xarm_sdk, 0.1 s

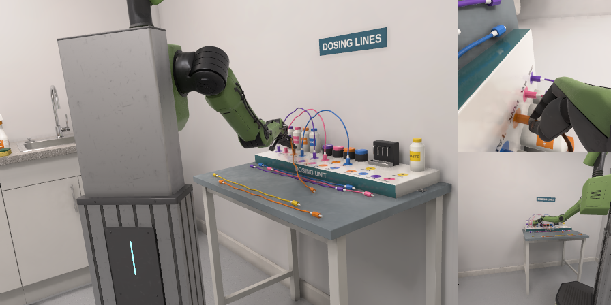R 784 -310 877, 51 -64 -58, 80 60 4, 0, tips 12 43 122, 16 55 126, 6 45 63, -11 43 56. Base. Camera -939 -472 1220, 95 26 -19, 24 -97 -9
arm.set_servo_cartesian([784.0, -310.1, 877.5, 175.6, 54.4, 123.1])
arm.set_gripper_position(0)
arm.move_thumb(12.3, 42.5, 122.2)
arm.move_index(16.0, 55.2, 126.0)
arm.move_middle(6.1, 44.8, 63.2)
arm.move_ring(-10.6, 42.9, 55.7)
base.move(0.0, 0.0, 0.0)

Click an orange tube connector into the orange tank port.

arm.set_servo_cartesian([782.0, -307.5, 872.5, 178.9, 52.9, 125.9])
arm.move_thumb(17.3, 59.0, 114.2)
arm.move_index(20.5, 31.7, 114.0)
arm.move_middle(6.1, 44.3, 65.1)
arm.move_ring(-10.1, 42.4, 58.2)
